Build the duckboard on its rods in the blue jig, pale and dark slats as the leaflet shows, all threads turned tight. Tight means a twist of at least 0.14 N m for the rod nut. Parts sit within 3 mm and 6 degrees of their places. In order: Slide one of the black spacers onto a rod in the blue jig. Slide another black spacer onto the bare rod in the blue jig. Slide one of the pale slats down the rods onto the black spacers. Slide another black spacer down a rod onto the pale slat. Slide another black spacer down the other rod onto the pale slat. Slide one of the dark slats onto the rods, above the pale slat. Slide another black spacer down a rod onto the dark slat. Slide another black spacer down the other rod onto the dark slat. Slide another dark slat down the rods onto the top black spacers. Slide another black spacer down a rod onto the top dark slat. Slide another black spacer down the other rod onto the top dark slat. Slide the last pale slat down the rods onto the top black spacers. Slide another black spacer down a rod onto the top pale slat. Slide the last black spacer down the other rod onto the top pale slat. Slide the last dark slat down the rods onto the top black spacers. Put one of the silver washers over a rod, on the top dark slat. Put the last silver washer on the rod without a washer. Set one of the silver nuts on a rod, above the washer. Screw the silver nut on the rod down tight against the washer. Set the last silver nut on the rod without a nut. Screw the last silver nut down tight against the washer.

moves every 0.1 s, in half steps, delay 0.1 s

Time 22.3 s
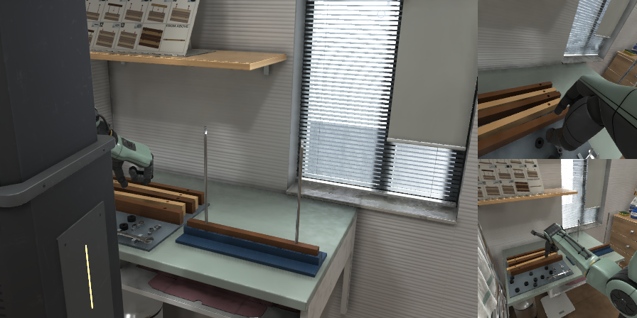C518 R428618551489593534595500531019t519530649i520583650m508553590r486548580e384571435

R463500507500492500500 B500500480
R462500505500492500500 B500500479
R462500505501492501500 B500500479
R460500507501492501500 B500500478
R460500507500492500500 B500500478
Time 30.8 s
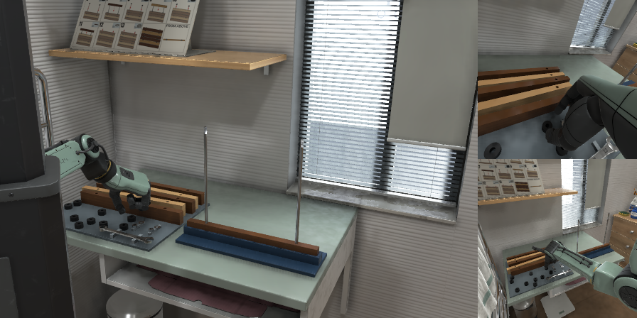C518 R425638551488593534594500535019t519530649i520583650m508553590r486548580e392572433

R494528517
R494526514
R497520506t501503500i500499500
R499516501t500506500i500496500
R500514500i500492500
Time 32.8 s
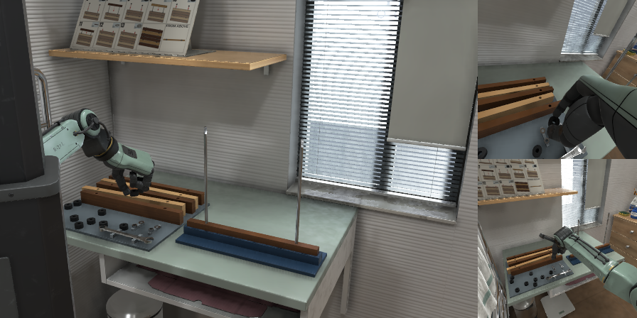C518 R433615538488593534594500535007t519537648i521574650m508552578r486550569e390572422

R565420467i501491497m500501498r500501498
R565418470t502509498i502490497r500501499
R566418472m500501499r500501499
R568418470
R568418470
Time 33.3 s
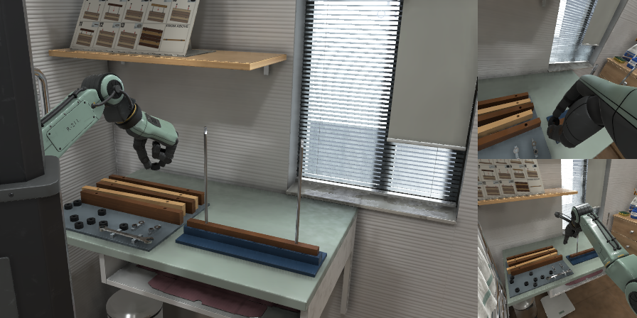C518 R451593529487593534594500535008t519536648i522573650m508554576r486552567e390572427

R566420469
R566420469
R566420472
R564430482
R561444493
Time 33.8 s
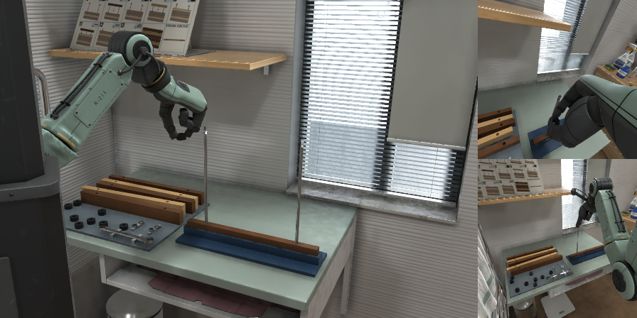C518 R469571521488593534594500535008t519536648i522573650m508554576r486552567e400572439

R555464507t502508498i501493498
R546482518i500494498
R526494514t502504499i500497499m500500501r500500501
Rt501504499m500499502r500499502
Rm500499503r500499503
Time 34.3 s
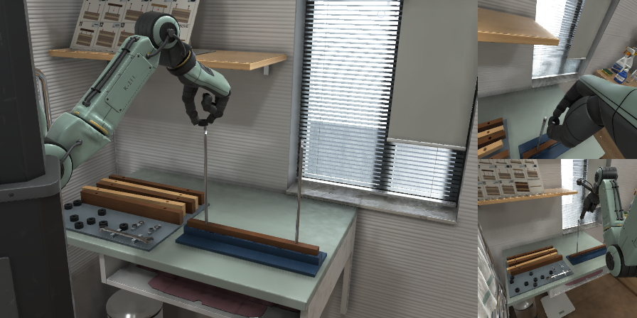C518 R479566523487593534594500535009t520536648i521574650m508554577r486551568e410570446

Rm500499503
R500500503r500499502
R502502514
R503504524
R503504527
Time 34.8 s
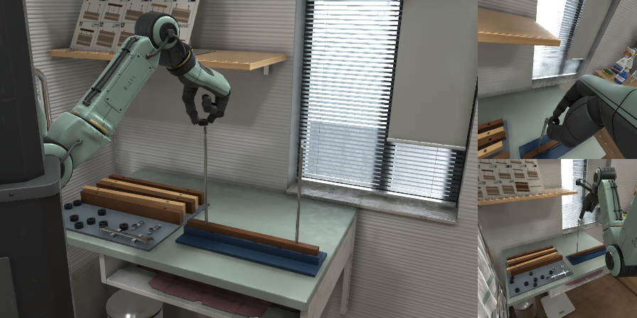C518 R479567526488593534594500535008t520536648i521574650m508553580r486550571e410569447

R502504523
R499506514
R500508503
R501512499
R500518500
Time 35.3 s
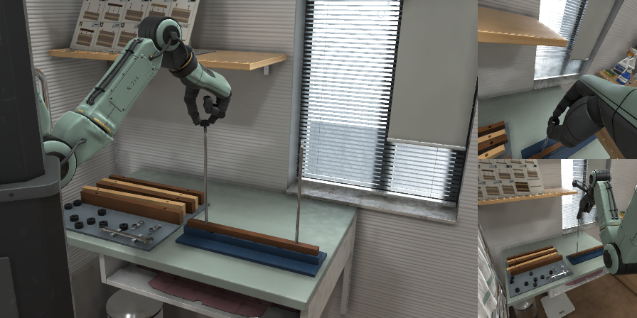C518 R479569529488593534594500535008t520536648i521574650m508553580r486550571e410569448

R500536500
R499558499
R499576499
R499590499t500505499i500494499
R500596500t501507499i501493499m500500499r500501499
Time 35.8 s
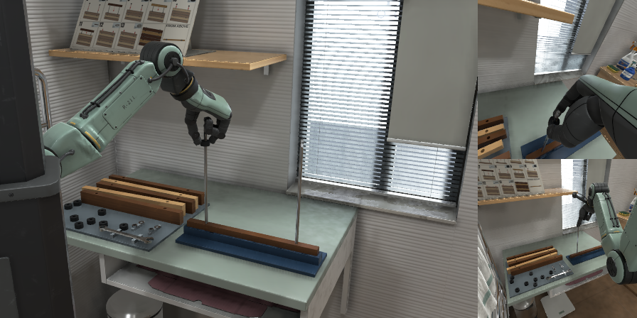C518 R479586529487593533594500535008t520536648i521574650m508553580r486550571e404571442

R500594500i501492498m500501498r500501498
R500594500t501508498i502491497m500501497r500501497
R499596499t501509498i501490497
R499596499t501510497r500501498
R499594499m500500499
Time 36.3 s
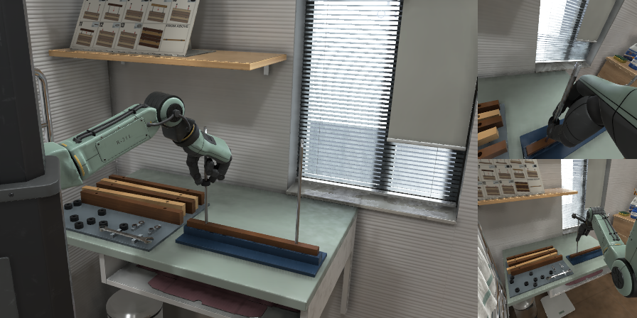C518 R479613529487593533594500535008t520537649i521573650m508554577r486551568e398572437

R500592500
R500586500
R500568500
R500546500t501507499i501493498
R500524500t500502499i500498499
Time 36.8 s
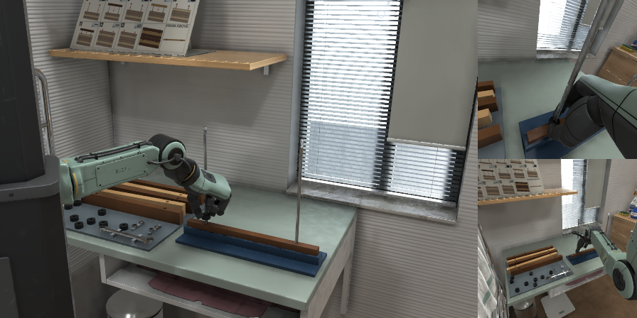C518 R479633529487593534594500535007t519537648i521574650m508554576r486552567e398572436

R499510499t500499500i500501500
hold
Rt500499500
Rt500499500i500501500
Rt500497500i499503500
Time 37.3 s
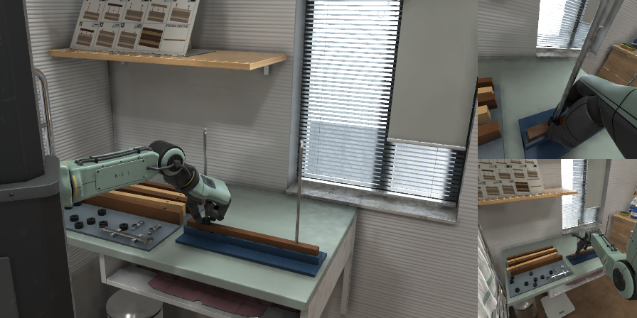C518 R479634529488593534594500535010t519536648i521576650m508554576r486552567e398572436

R500500500t500494500i499507499m500499503r500499503
Rt500495500m500500505r500499506
Ri499504500m500497506r500499506
R503496494m499499509r500499507
R511486471m500498505r500499506
